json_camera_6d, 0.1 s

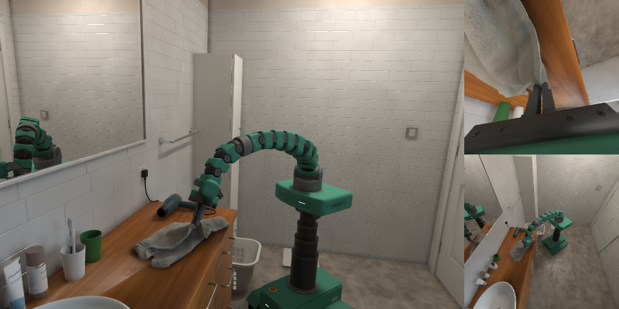R -144 269 1196, -31 93 -19, 86 19 -47, 5. Camera 799, 3 -98 -20
{"arm": {"position": [-0.144, 0.269, 1.196], "rotation": [0.405, 0.314, 0.858, 0.860, 0.187, -0.475], "gripper": 0.005}}

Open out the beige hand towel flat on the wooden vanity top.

{"arm": {"position": [-0.132, 0.231, 1.215], "rotation": [0.446, 0.310, 0.840, 0.843, 0.170, -0.510], "gripper": 0.000}}
